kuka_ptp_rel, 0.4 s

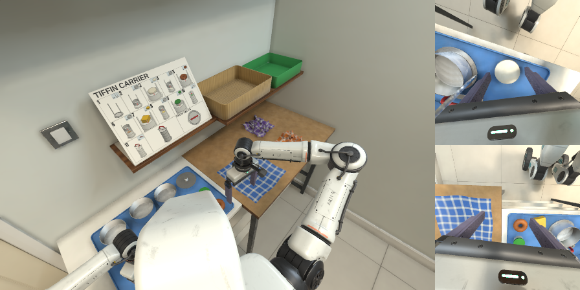R joints -20 118 23 115 -66 79 -147, 379 -363 157, 0 0 -100, 0 100 0, 128. L joints 95 29 -101 109 -89 81 -68, 404 86 38, 0 0 -100, -54 84 0, 97. Torso joints 282. Base. Camera 38 -4 900, 59 -43 -69, -62 -78 -5

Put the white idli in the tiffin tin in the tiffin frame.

R: PTP_REL {A1 0.13, A2 0.04, A3 0.07, A4 -0.08, A5 0.14, A6 0.18, A7 -0.05}
L: PTP_REL {A1 -0.80, A2 -0.53, A3 -2.51, A4 -0.44, A5 -1.50, A6 -2.56, A7 0.22}
SET_torso({t1 -1.3})
